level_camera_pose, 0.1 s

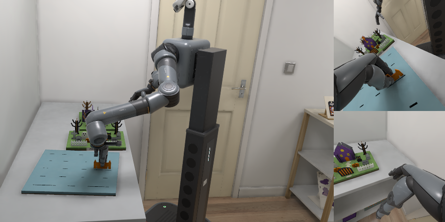R -139 686 2140, -19 85 -50, -86 10 50, 96, tips 17 -13 122, 29 106 123, 6 107 125, -18 107 121. L -223 715 1338, -1 100 4, 7 4 -100, 0, tips 16 -40 123, 24 -54 125, 6 -54 124, -13 -40 59. Base. Camera 764, 3 32 95, 100 -9 0
R465672785481585450414510550096t500500500i500500500m500500500r500500500 L444679585499600504507504400000t500500500i500500500m500500500r500500500 B500500500

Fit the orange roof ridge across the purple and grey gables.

R465672785481585451414510550096 L440671589499600504508504400000t504473487i499516493m500511493r500499498
